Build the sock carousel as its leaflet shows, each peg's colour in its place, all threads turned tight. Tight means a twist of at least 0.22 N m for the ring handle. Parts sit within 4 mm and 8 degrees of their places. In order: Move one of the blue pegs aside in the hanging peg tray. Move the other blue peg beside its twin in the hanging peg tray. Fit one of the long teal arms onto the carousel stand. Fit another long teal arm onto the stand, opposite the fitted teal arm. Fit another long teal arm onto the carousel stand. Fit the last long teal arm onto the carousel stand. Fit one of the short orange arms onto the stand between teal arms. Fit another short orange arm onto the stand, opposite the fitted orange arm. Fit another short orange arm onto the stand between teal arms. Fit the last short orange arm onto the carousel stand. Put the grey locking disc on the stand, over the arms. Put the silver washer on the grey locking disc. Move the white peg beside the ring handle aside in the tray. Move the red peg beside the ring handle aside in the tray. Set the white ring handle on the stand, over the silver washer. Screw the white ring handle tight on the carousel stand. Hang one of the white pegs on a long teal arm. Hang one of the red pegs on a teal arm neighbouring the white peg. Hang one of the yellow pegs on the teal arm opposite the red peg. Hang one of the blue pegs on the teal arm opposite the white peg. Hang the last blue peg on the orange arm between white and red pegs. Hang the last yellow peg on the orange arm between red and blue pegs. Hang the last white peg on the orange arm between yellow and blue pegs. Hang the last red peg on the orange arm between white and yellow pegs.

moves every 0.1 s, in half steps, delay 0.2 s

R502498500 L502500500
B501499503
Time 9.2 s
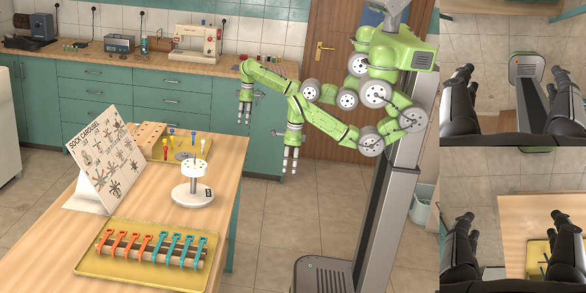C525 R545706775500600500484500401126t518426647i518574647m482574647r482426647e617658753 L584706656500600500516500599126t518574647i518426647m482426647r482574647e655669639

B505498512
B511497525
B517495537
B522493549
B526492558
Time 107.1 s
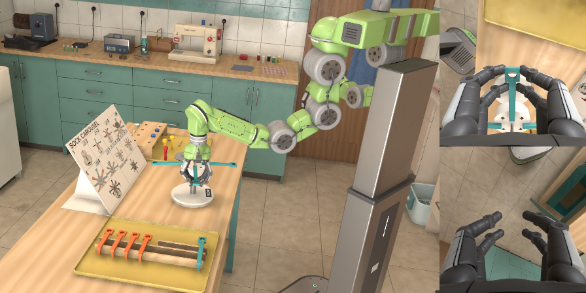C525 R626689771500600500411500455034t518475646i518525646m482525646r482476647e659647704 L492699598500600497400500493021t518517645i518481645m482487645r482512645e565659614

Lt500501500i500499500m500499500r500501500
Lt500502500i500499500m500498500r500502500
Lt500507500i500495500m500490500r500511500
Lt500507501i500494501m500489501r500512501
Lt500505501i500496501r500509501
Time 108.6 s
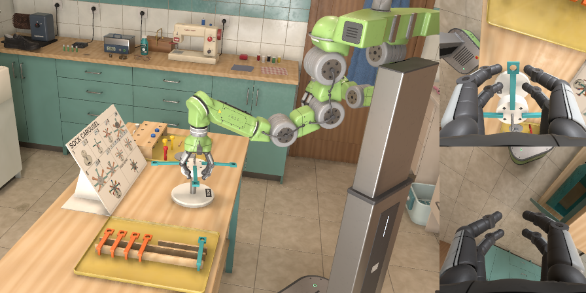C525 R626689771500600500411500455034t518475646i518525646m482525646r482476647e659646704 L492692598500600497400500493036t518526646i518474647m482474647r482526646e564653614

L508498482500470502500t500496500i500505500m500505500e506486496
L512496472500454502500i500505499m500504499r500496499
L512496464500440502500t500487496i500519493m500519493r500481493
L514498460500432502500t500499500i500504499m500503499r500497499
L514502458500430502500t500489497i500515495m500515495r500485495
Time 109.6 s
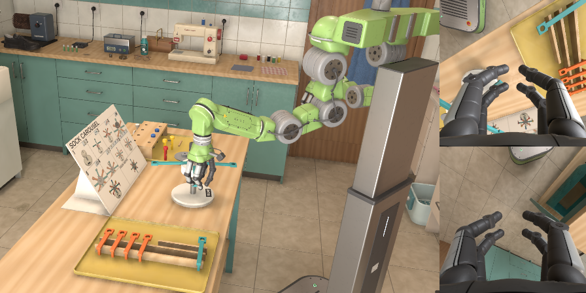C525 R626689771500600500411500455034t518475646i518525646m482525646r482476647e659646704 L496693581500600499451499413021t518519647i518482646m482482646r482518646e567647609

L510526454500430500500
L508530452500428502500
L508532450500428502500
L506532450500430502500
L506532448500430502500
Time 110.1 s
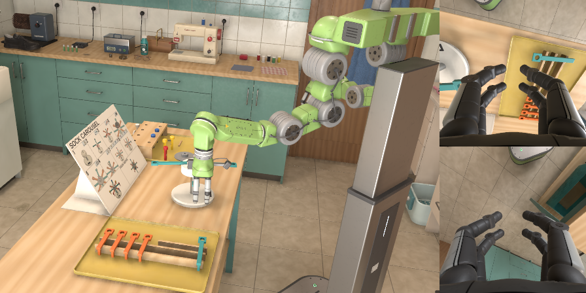C525 R626689771500600500411500455034t518475646i518525646m482525646r482476647e659646705 L498700569500600499515499401023t518519647i518481647m482481646r482520647e566647605

L506532446500428502500
L506532444498428502500
L504532444498430500500
L504532442500430500500
L506532440500428502500e484504466
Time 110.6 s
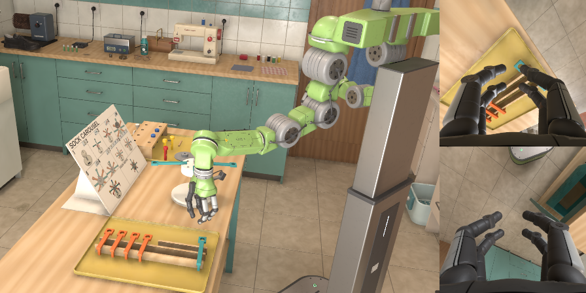C525 R626689771500600500411500455034t518475646i518525646m482525646r482476647e659646704 L499710554501600500572499431023t518519647i518481647m482481646r482520647e562647598

L508532440500430502500
L508528444498436502500
L506522452498446502500
L506516466500462500500
L504508482500478500500
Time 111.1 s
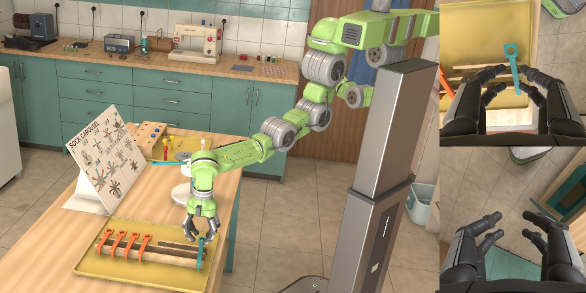C525 R626689771500600500411500455034t518475646i518525646m482525646r482476647e659647705 L500718539500600500599500484023t518519647i518481647m482481646r482520647e558646589

hold
L504500500498498502500
hold
hold
L500514498500500500500
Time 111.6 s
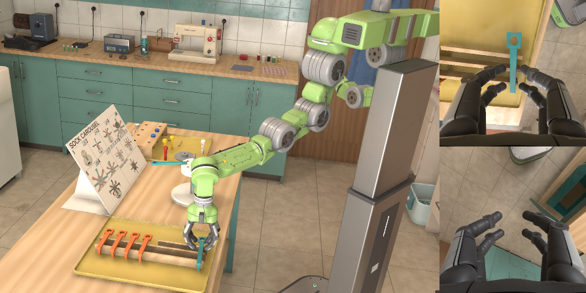C525 R626689771500600500411500455034t518475646i518525646m482525646r482476647e659647705 L500719537500600500600500494023t518519647i518481647m482481646r482520647e557646587

L500530496
L502536498
L502530500
L502518502
hold
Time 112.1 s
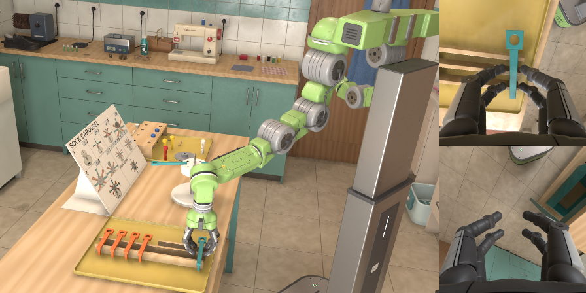C525 R626689771500600500411500455034t518475646i518525646m482525646r482476647e659647705 L500726537500600500600500494023t518519647i518481647m482481646r482520647e556647586

L504498500
hold
Lt500496500i500503500m500502500r500497500
Lt500494500i500505500m500505500r500495500
Lt500494500i500505500r500495500
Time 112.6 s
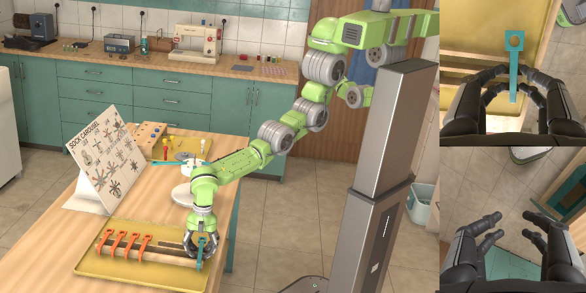C525 R626689771500600500411500455034t518475646i518525646m482525646r482476647e659647705 L500727537500600500600500494022t518519647i518481647m482481646r482519647e556648586

Lt500494500i500505500m500505500r500494500
Lt500495500i500505500m500505500r500494500
Lt500499500i500501500m500505500
Lt500493496i500511495m500510496r500490495
Lt500481490i500527486m500525487r500475486
L502496500t500474485i500536478m500535478r500465478
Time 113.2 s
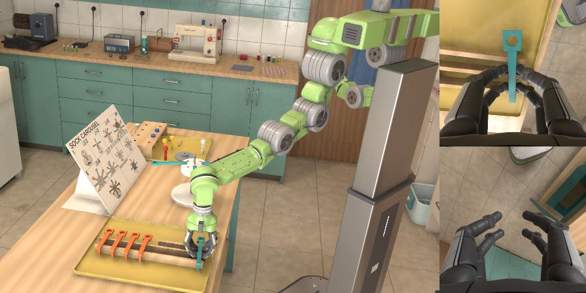C525 R626689771500600500411500455034t518475646i518525646m482525646r482476647e659647705 L500727537500600500600500494012t518513648i518485648m482486647r482513648e556648586

L502474500t500473484i500538476m500536476r500463476
L502452500t500470482i500541472m500540473r500460473
L502442500t500470481i500542470m500541471r500459471
L504446500i500543470
L504466500t500470481
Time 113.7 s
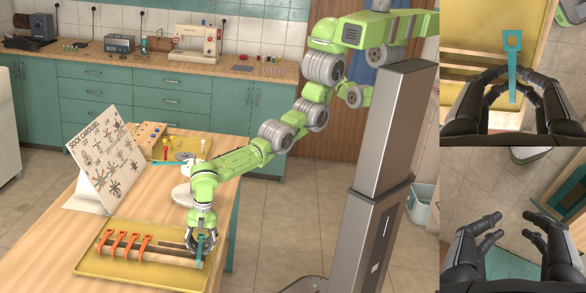C525 R626689771500600500411500455034t518475646i518525646m482525646r482476647e659647705 L500721537500600500600500494007t518510646i518487646m482488646r482511646e557645587

L502486500
hold
hold
L498490512500498500500
L496478530
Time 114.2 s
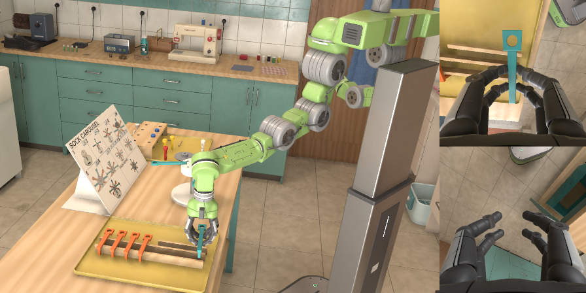C525 R626689771500600500411500455034t518475646i518525646m482525646r482476647e659647705 L500715537500600500600500494007t518510646i518487646m482488646r482511646e557644587

L490464556
L486452578500498500500
L486442590
L486440598502498500500
L490442600
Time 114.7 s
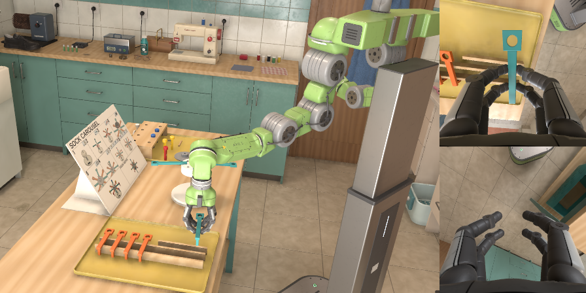C525 R626689771500600500411500455034t518475646i518525646m482525646r482476647e659647705 L497707550500600499600500496007t518510646i518487646m482488646r482511646e560642597

L492444602502498498500e514486544
L494450604502496498500e514502542
L494458608
L494464612502496500500
L494466614m500541470
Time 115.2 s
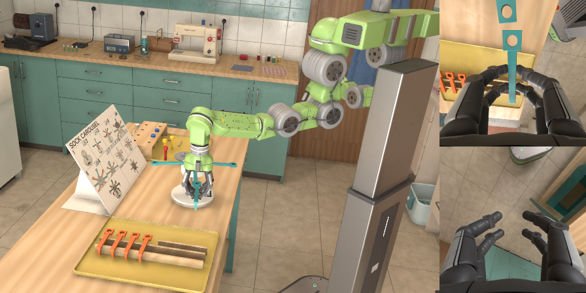C525 R626689771500600500411500455034t518475646i518525646m482525646r482476647e659647705 L494693577500600499600500498007t518510646i518487646m482488646r482511646e565640608

L496468614
L496470614504496498500
L492470612
L490472612502496500500
L488474614
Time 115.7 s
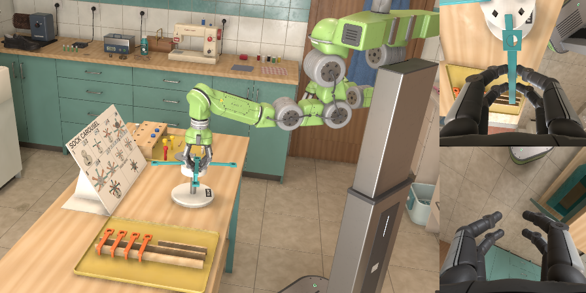C525 R626689771500600500411500455034t518475646i518525646m482525646r482476647e659647705 L492684607500600499600500501007t518510646i518487646m482488646r482511646e567637617

L488474616502496500500
L490476616
L494484612502496500500
L496504600
L498526586502498500500
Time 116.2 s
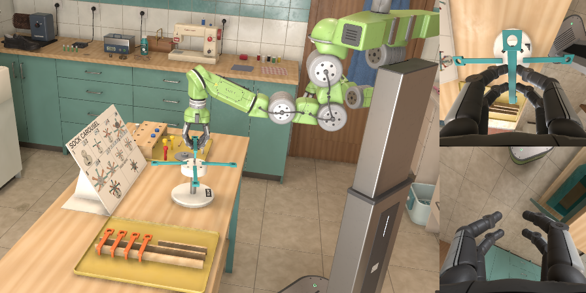C525 R626689771500600500411500455034t518475646i518525646m482525646r482476647e659647705 L489678637500600499600500504007t518510646i518487646m482488646r482511646e563634626

L500546560
L502554536
L502544514
L502528502
L502512498
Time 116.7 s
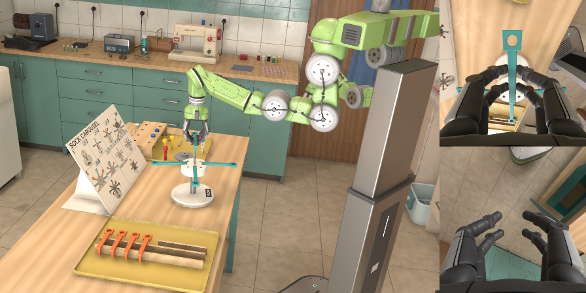C525 R626689771500600500411500455034t518475646i518525646m482525646r482476647e659647704 L488688654500600499600500506007t518510646i518487646m482488646r482511646e561638631

hold
hold
L502500500
L502502500
L500510500500498502500
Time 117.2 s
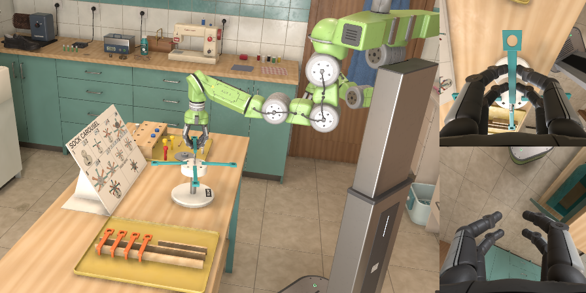C525 R626689771500600500411500455034t518475646i518525646m482525646r482476647e659647704 L488690655500600500600500506007t518510646i518487646m482488646r482511646e561639631

L498518500
L498520498
L500516498
L502510498
hold
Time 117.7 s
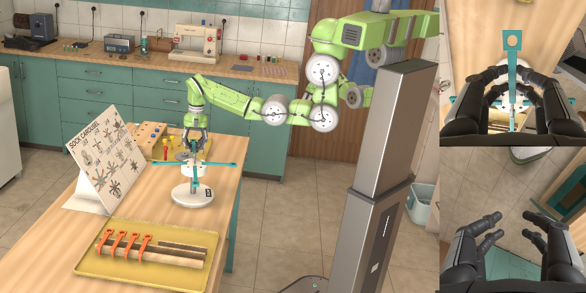C525 R626689771500600500411500455034t518475646i518525646m482525646r482476647e659647704 L488694655499600500600501506007t518510646i518487646m482488646r482511646e561641631

hold
hold
L502506500
L502516500
L502520498
L502520498
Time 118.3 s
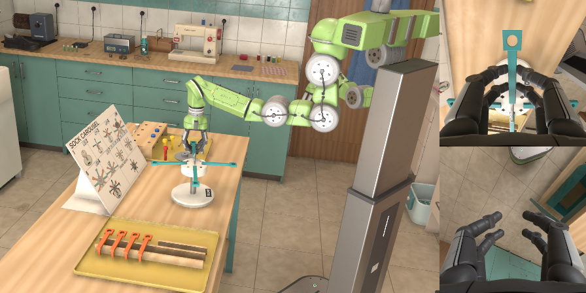C525 R626689771500600500411500455034t518475646i518525646m482525646r482476647e659647704 L488697655499600500600501506007t518510646i518487646m482488646r482511646e561642631

hold
hold
hold
Lt500477487i500535479m500533479r500467480
L502500500t500492497i500513495m500513495r500488495
Lt500501500i500500501m500500501r500500501
